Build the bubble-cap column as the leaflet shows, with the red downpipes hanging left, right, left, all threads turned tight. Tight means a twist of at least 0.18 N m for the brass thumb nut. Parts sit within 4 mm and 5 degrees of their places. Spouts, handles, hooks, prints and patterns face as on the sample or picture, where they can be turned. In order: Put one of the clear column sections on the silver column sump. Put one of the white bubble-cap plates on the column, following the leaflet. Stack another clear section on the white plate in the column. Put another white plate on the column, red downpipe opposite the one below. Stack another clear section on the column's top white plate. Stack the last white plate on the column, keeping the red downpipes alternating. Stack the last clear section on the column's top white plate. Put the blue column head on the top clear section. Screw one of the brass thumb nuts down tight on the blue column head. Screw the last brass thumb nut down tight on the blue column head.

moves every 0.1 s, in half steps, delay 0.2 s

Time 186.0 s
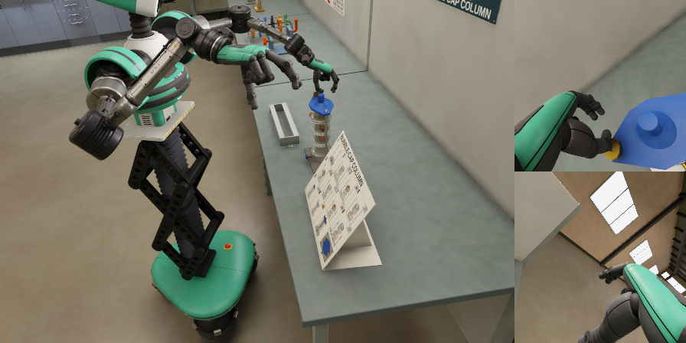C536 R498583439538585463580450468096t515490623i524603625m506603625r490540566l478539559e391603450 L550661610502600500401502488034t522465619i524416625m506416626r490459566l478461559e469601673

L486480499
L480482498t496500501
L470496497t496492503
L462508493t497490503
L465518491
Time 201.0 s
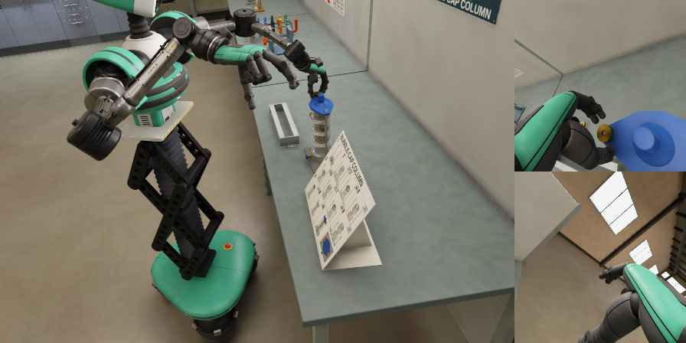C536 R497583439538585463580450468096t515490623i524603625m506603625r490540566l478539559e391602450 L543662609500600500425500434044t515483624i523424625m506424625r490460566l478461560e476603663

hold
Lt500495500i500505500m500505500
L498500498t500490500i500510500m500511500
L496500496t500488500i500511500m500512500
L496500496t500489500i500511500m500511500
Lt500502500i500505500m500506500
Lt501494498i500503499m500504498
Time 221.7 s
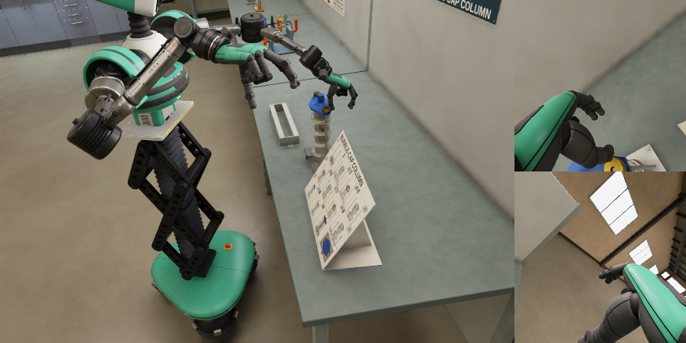C536 R498583439538585463580450468096t515490623i524603625m506603625r490540566l478539559e391602450 L559662572500600500401500489051t516482624i524416626m506416626r490459566l478461560e484603639

L456500520t498507500
L467500535
L482502525
hold
L500498498
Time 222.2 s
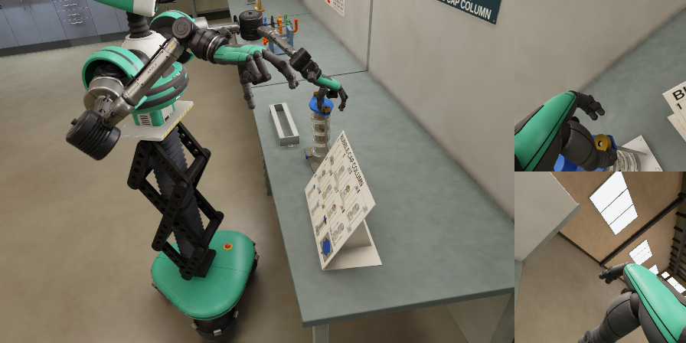C536 R497583439538585463580450468096t515490623i524603625m506603625r490540566l478539559e391602450 L549662573501600500401501489059t516490624i524416626m506416626r490459566l478461560e482601646

hold
hold
hold
L500500504
L499500506
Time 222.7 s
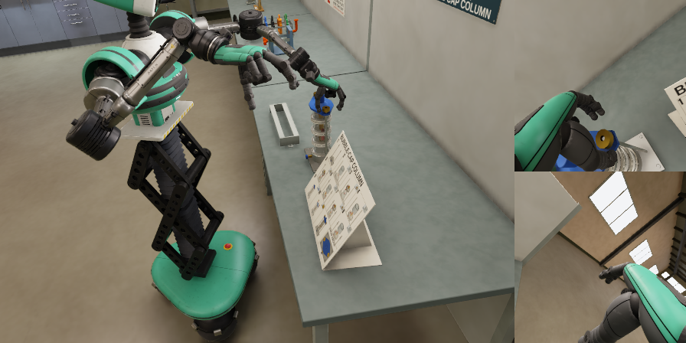C536 R497583439538585463580450468096t515490623i524603625m506603625r490540566l478539559e391602450 L549662573501600500401501489059t515490624i524416626m506416626r490459566l478461560e482601646

hold
hold
hold
L498500500500486500500t500496500i500502500m500504500
L496500500500474500500t500490500i500508500m500509500
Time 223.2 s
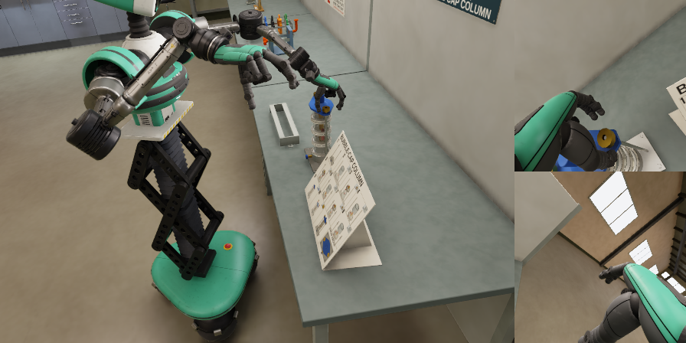C536 R497583439538585463580450468096t515490623i524603625m506603625r490540566l478539559e391602450 L549662574501600500401501489059t515490624i524416626m506416626r490459566l478461560e482601646

L494498499500466500500t500487500i500511500m500512500
L492498499500464500500t499489500i500512500m500513500
L494498499500464500500t500502500i500513500m500513500
L494498499500466500500t500501500i500511500
L494498499500466500500t501491498i499503498m500502498r500500499l500500499
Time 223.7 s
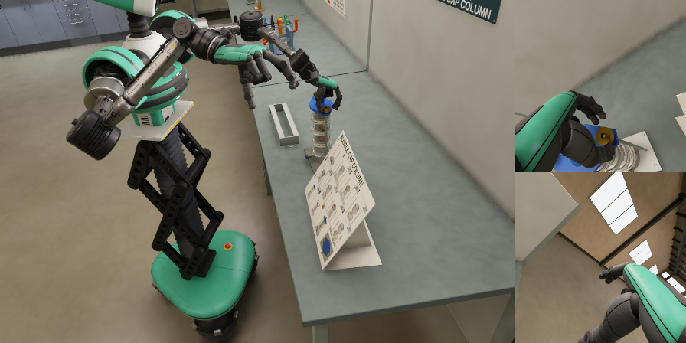C536 R497583439538585463580450468096t515490623i524603625m506603625r490540566l478539559e391602450 L547662574501600500406501465036t514480625i524428626m506430626r490459566l478461560e483602641

L494500499502464500500t503470492i498511496m500510495r500500497l501500498
L494500499502464500500t500499500i500503500m500503500r500501500l501500500e503498464
L496498502500468500500t501493499i500504500m500504500
L496498502500480500500t502477493i499512496m500511495r500500499l500499499
L496500500t505461483i497519492m499518490r500500497l500500497
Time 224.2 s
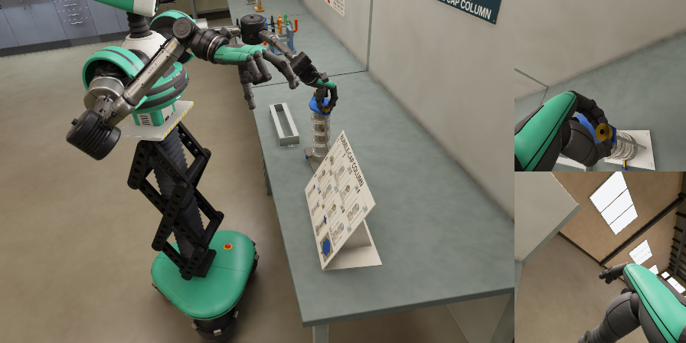C536 R497583439538585463580450468096t515490623i524603625m506603625r490540566l478539559e391602450 L546662574501600500421501439023t515475624i524437625m506437625r490460565l479461559e484602633

Lt505462483i497520492m499519490
L498500500500502500500t505460482i496522491m499521490r500500497l501500498
L498500502500522500500r500500497l501499498
L498500502500544502500i496523491l501499498
L498500502500568502500t504463483m503517492r500500497l500500498
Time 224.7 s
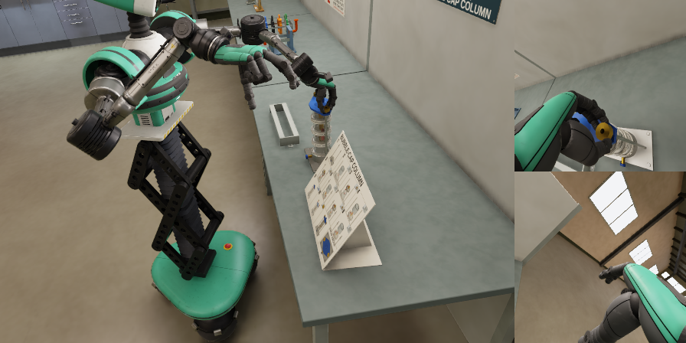C536 R497583439538585463580450468096t515490623i524603625m506603625r490540566l478539559e391602450 L546662574501600500424501435018t515472623i524437625m503440624r490460562l479461556e484602633

L500500502500586500500t502464484i495522491m504515493l500500498e487492579
L500500500498594500500t504468486i491519492m503511494r500499497l500500498
L500500500500592500500t504473490i492516494m502510495l500499498e479494574
L500500498500580500500t502478492i496516494m502508496
L500500498500564500500r499499499l500499499
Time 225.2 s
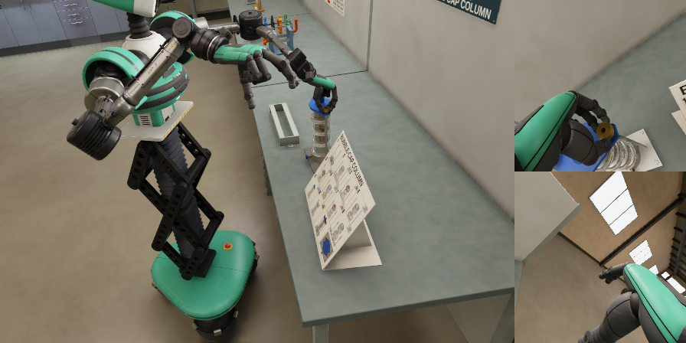C536 R497583439538585463580450468096t515490623i524603625m506603625r490540566l478539559e391603450 L546662574501600500400501494017t516471623i525436626m504442624r490460558l479460552e481601651

L498500498498538500500t499485496i496514496m501504498l500499499
Lt500484495i495517494m500505497r500499499
Lt500480493i495519493m500507496r500498499
Lt501476492i496521492m501509496
Lt502471489i496523491m501512495
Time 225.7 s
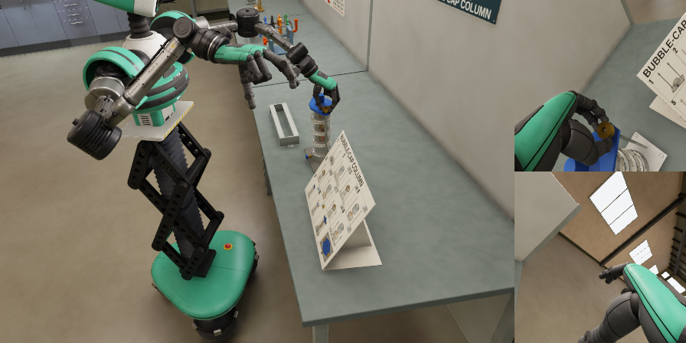C536 R497583439538585463580450468096t515490623i524603625m506603625r490540566l478539559e391602450 L546662575501600499405501532019t516472624i525435626m505441624r490459556l478459551e479601656

Lt503466485i495525489m500514493
L498500498t503467486m500514493
L498500498502518500500t502469487i493524490m500512494
L498500500502550500500t502471488e495494514
L498500500500578502500t502472489i494521492m500510495
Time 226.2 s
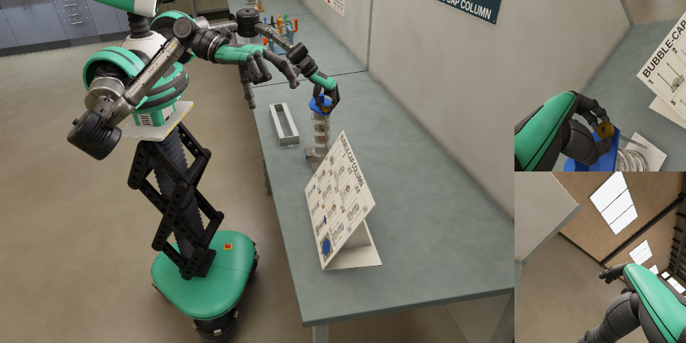C536 R497583439538585463580450468096t515490623i524603625m506603625r490540566l478539559e391602450 L546662575501600499406501533017t516471623i527437625m506442624r490457556l478459551e479601657

L498500500500586500500t502473490i495521492
L498500500500584500500t502474490m500510496
L496500500500572500500t502475491i494522491e505518486
L496498500500542500500i495522491
L496498502500516500500t501475491i496521492
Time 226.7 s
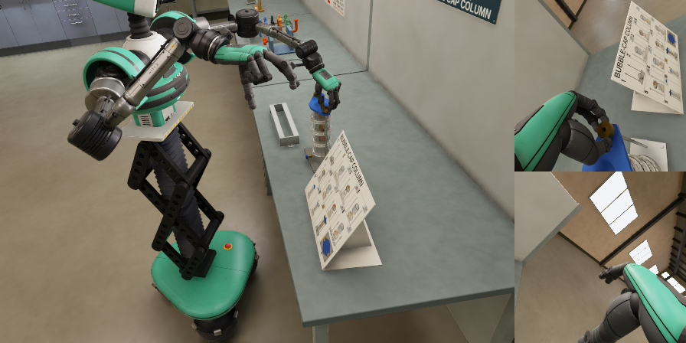C536 R497583439538585463580450468096t515490623i524603625m506603625r490540566l478539559e391603450 L547662574501600500445501583018t516471623i525435626m505441624r490457556l478459551e478604657

Li497523491m501509496
hold
hold
L496500502
L496500502502502502500
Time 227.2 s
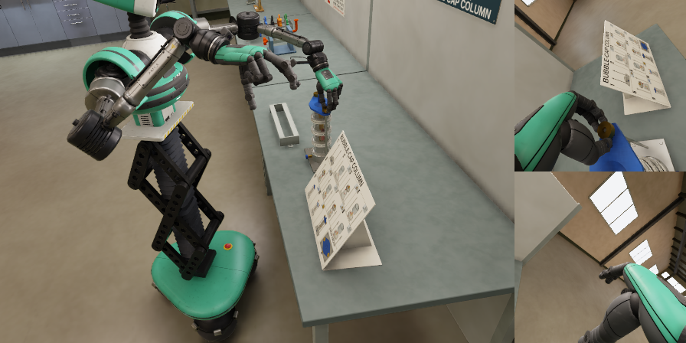C536 R497583439538585463580450468096t515490623i524603625m506603625r490540566l478539559e391602450 L547662574502600499456502590018t516472624i522435626m506442624r490457556l478459551e479604657

L496500502502528502500
L498500502502564502500e512532459
L498500502502588500500t500475491
L498500504502594500500
L498500504502588500500
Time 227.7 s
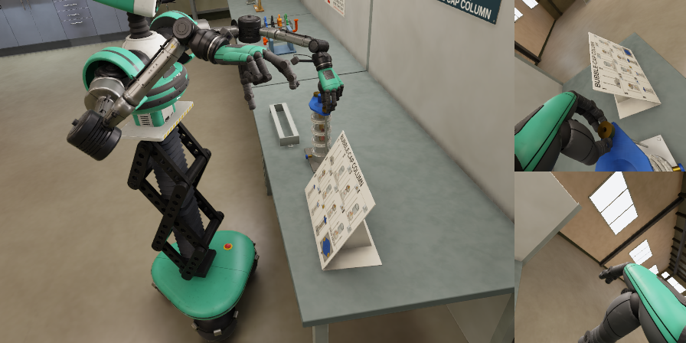C536 R497583439538585463580450468096t515490623i524603625m506603625r490540566l478539559e391603450 L547662574502600499490501599018t516472624i522435626m506442624r490457556l478459551e481609650

L495500506502558502500
L497498508502526502500
L497498508
hold
hold
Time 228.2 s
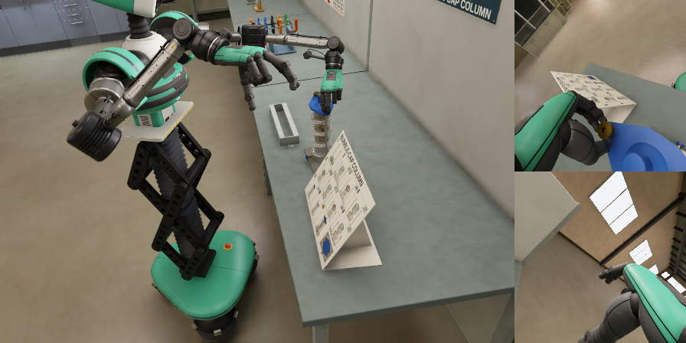C536 R497583439538585463580450468096t515490623i524603625m506603625r490540566l478539559e391603450 L547662573501600499532501595018t515472624i522435626m506442624r490457556l478459551e484610633

Lt500487497i500512497m500505498
Lt501500500i500501500m500501500
Lt500501500i500499500m500499500
L497500508t500502500i499499500m500499500
Li499499499m500499499
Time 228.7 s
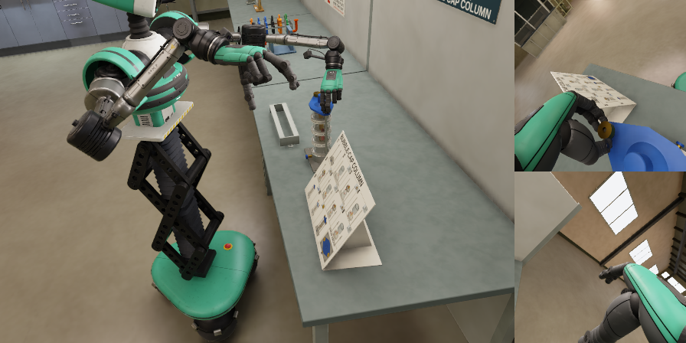C536 R497583439538585463580450468096t515490623i524603625m506603625r490540566l478539559e391603450 L547662573501600499532501595022t516473624i523433626m506440625r490457556l478459551e484610634

Lt500503500i499499499m500498499
Lt500508500i500493499m501488499r500501504l500500502
Lt500509500i501489499m501483499l500501503
Lm501482500r500502507l501502506
Li501498500m500493501l500501503
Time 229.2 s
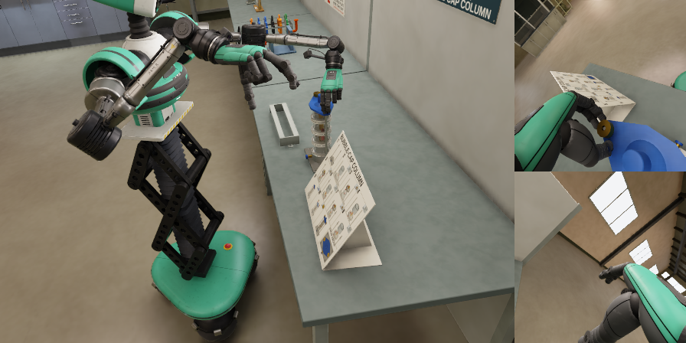C536 R497583439538585463580450468096t515490623i524603625m506603625r490540566l478539559e391603450 L547662574501600499532500595038t515480624i522425625m506428624r490458559l478459552e484610634

Lm500501501r500499503
Lr500500502l500500502
Lr500500502
Lm500501500r500501503
L500500500500486500500r500501501l500500502
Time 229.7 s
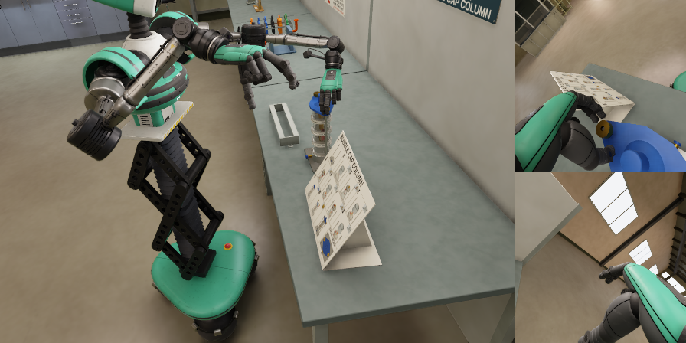C536 R497583439538585463580450468096t515490623i524603625m506603625r490540566l478539559e391603450 L547662574501600500532500595045t515483624i523423625m506423625r490459564l478460557e484610634

L500500500500462500500r500501501
L500500504500434500500
L500498504498412500500l501501501e477486604
L498498502498402500500
L496498500498406500500
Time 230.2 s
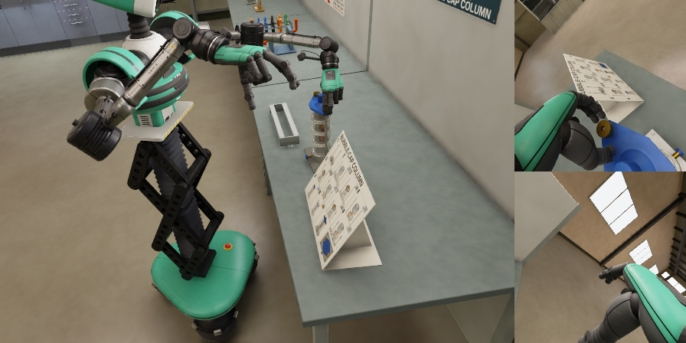C536 R497583439538585463580450468096t515490623i524603625m506603625r490540566l478539559e391603450 L547662574501600501492500600045t515483624i523423625m506423625r490460566l478461559e481610649

L496498496498412500500
L500498496498414500500
L500498498498414500500e497494508
L500500500500412500500e501520494
L500500500500402502500
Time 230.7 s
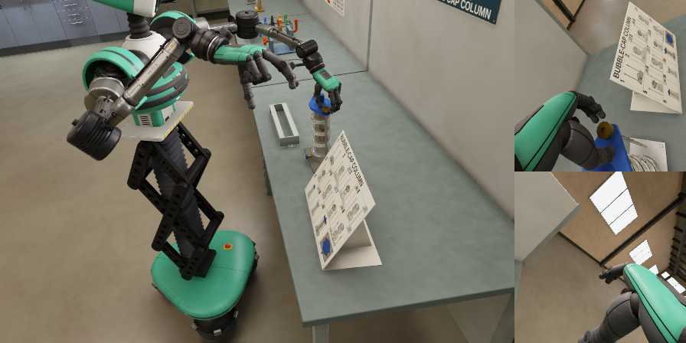C536 R497583439538585463580450468096t515490623i524603625m506603625r490540566l478539559e391603450 L547662574501600500424501566045t515483624i523423625m506423625r490460566l479461560e478604659

L502498500500398500500
L502498498500408500500
L502498498502430500500
L502500500502462500500
L500500502502486500500
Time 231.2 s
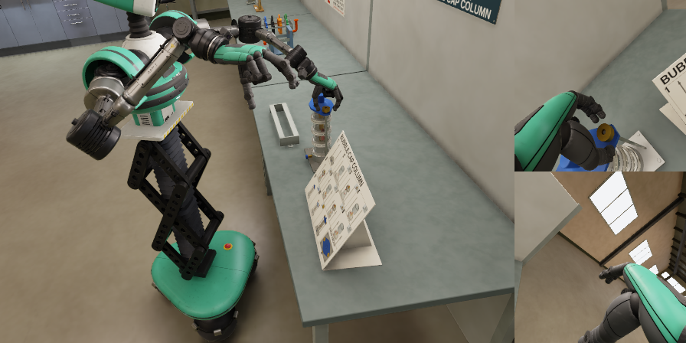C536 R497583439538585463580450468096t515490623i524603625m506603625r490540566l478539559e391602450 L547662574501600499400501495045t515483624i523423625m506423625r490460566l479461560e481607649

hold
hold
L498500502i500501500m500501500
Lt500494500i500506500m500507500
L496502500t500489500i500512500m500512500
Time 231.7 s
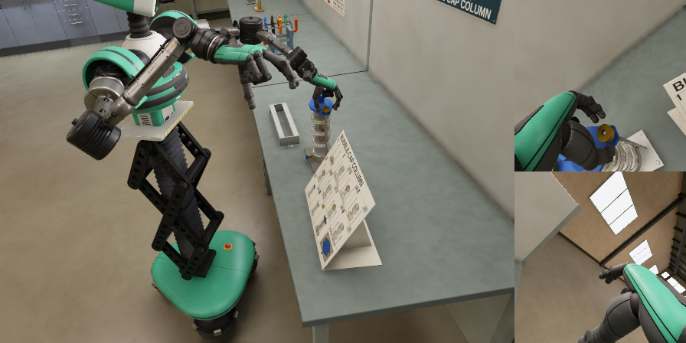C536 R497583439538585463580450468096t515490623i524603625m506603625r490540566l478539559e391602450 L547662574501600500401501489045t515483624i523423625m506423625r490460566l479461560e481607648

Lt500489500i500512500m500512500
L496500502t500490500i500511500
L496500502500498500500t500501501i500505500m500505500
Lt500495499i500504499m500503499
Lt502478492i498512495m499511495r500500498l500500498
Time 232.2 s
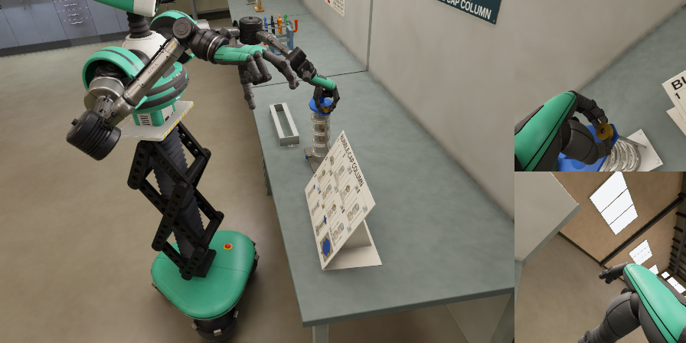C536 R497583439538585463580450468096t515490623i524603625m506603625r490540566l478539559e391602450 L546662574501600500401501488023t516474625i524435626m506436626r490460566l479461560e481607648

Lt504463483i497520492m499517491r500500497
L498500500500504500500t505460481i497522491m499519490l501500497
L498498502500522500500t504463483m499519491r500500497l501499497e497494516
L500498500500546500500t503471489i496518494m499515494r500500497
L500498500500570500500t502473489i495517494r500500497l500500498
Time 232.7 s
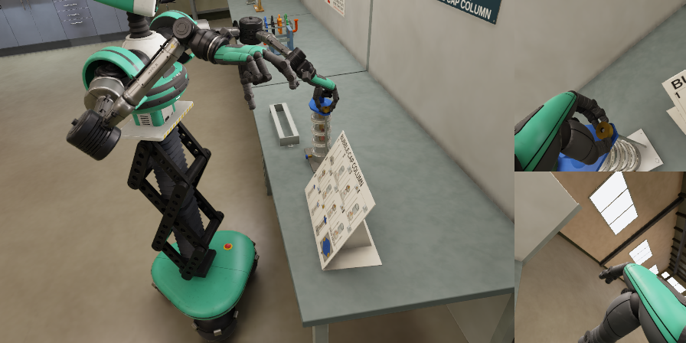C536 R497583439538585463580450468096t515490623i524603625m506603625r490540566l478539559e391602450 L546662574501600500400501493019t516471624i526436625m507438625r490460563l479461557e481607649

L500498500498586500500t503470487i495518493r500500497l500500498
L498500502498594500500t503468486i496520492m499516492l500500498e484496541
L498500502498596500500t503466485i496521492m499517492r500499497l500499498
L498500502500594500500t503467486l500499498
L500498502500592500500
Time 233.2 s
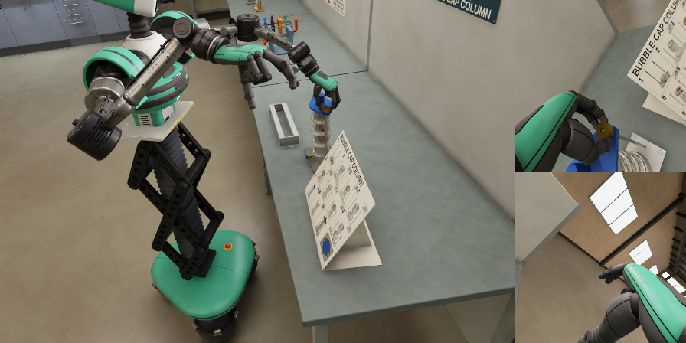C536 R497583439538585463580450468096t515490623i524603625m506603625r490540566l478539559e391603450 L546662574501600500420501560019t516471624i523435625m505438625r491460559l479460553e478606659

L498498502498580500500r499499499l500499499
L498498502498566500500
L498498502498540500500
L498498502500518500500t501467486r500499499l500499499
hold
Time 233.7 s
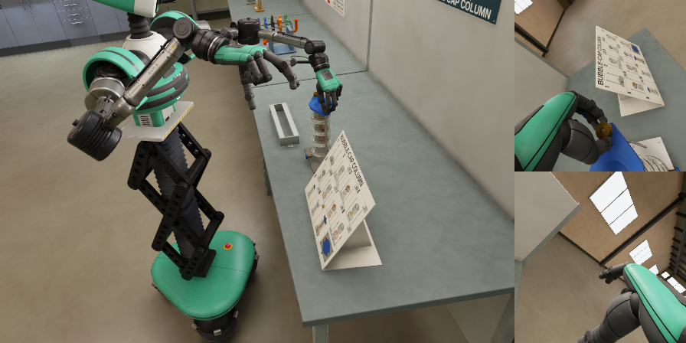C536 R497583439538585463580450468096t515490623i524603625m506603625r490540566l478539559e391603450 L546662574501600499470501595019t517471624i522435626m505438625r490459557l478459552e479611655

hold
Lr500498499
L498498502500518500500
L498498502502556500500
L498500502502584500500t501468486
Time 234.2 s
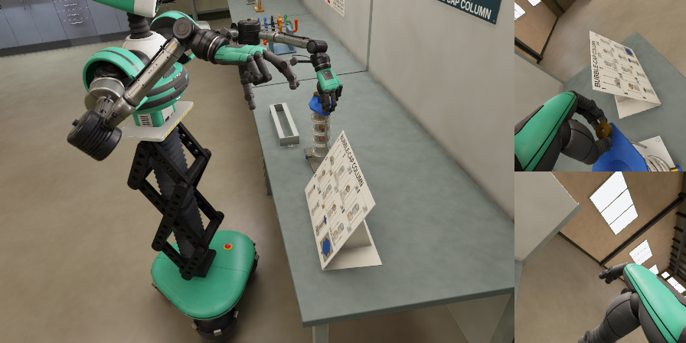C536 R497583439538585463580450468096t515490623i524603625m506603625r490540566l478539559e391603450 L546662574501600499475501597019t516471624i522435626m505438625r490457556l478458551e479611654

L500500502502584500500
L500498502502572500500
L500498504502564500500t500470487m501516492
L498498504500546500500t500471488i499521493m501515493
L498498504500522500500t500472489i499520493
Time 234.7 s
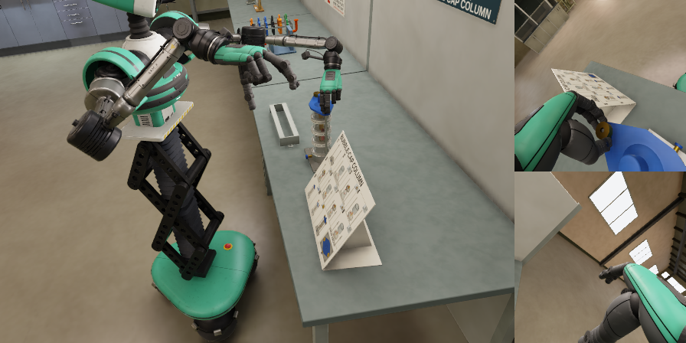C536 R497583439538585463580450468096t515490623i524603625m506603625r490540566l478539559e391603450 L546662574501600499539500592019t516471624i522435626m505438625r490457556l478458551e484611630

Lt502468486i498520492m499517492
Lt504468487i496518493
Lt505470488i496517493m498517492
Lt504480494i497511497m498512496
Lt502495499i500503499m500503499
